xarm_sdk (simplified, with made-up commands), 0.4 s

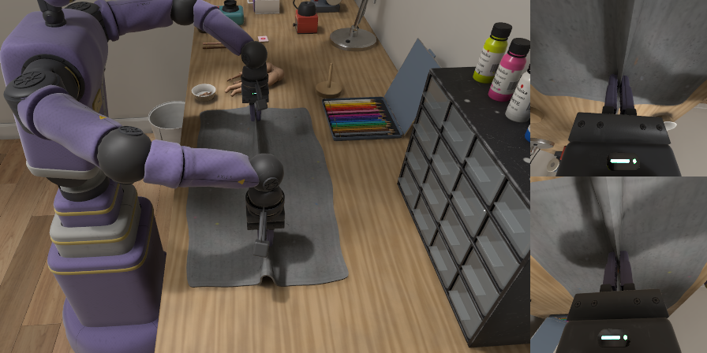R 448 -297 32, 0 0 -100, -100 1 0, 5. L 453 132 32, 0 0 -100, -100 1 0, 5. Camera 410 -833 689, 5 74 -67, 100 -7 0
right.set_servo_cartesian([448.3, -297.1, 32.4, -179.7, 0.1, -90.6])
right.set_gripper_position(60)
left.set_servo_cartesian([453.0, 132.3, 32.3, -179.8, -0.2, -90.8])
left.set_gripper_position(57)

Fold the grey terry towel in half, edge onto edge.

right.set_servo_cartesian([459.7, -307.3, 89.6, -170.3, 0.1, -90.6])
right.set_gripper_position(79)
left.set_servo_cartesian([464.5, 124.2, 90.1, -169.6, -7.5, -92.1])
left.set_gripper_position(71)
